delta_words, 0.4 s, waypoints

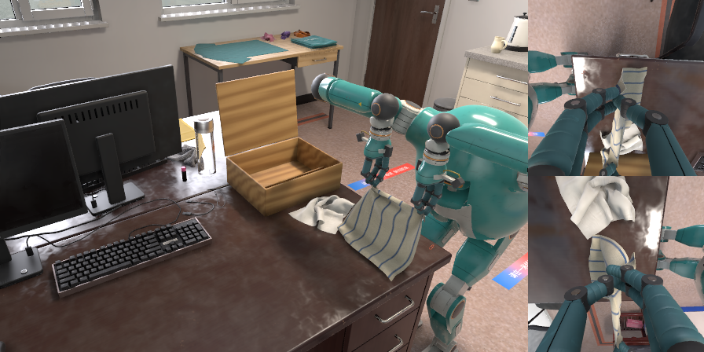R 328 621 1027, 0 100 1, 82 0 57, 0, tips 0 1 142, 12 -5 142, -12 2 145. L 428 618 882, -1 100 0, -83 -1 -55, 0, tips 0 4 146, 12 -4 146, -12 -5 147. Base. Camera 810, 0 51 86, 100 -1 0

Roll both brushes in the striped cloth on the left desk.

R right 2 down 2 away 2 tipaway 0t500521485i500489494m500480489 L right 2 down 2 away 2 tipaway 0t500471481i500522488m500523486 B500499500
